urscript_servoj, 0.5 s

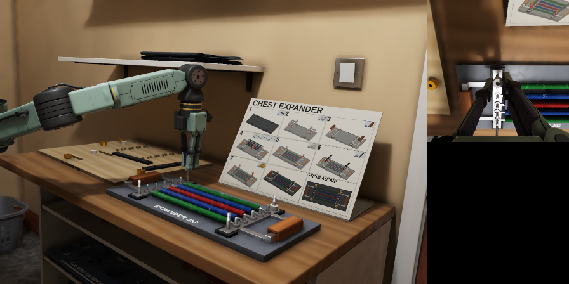R joints 86 108 -82 68 -76 103 -15, 610 -465 84, 0 0 -100, -1 -100 0, 18. Torso joints 558. Base. Camera -180 -1231 354, 75 64 -19, 66 -75 5
servoj([1.5080, 1.8787, -1.4386, 1.1911, -1.3296, 1.7974, -0.2620])
rq_move(218)
set_torso([0.558])
set_base([0.000, 0.000, 0.0000])

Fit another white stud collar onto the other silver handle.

servoj([1.5253, 1.8735, -1.4369, 1.2205, -1.3293, 1.7888, -0.2508])
rq_move(237)
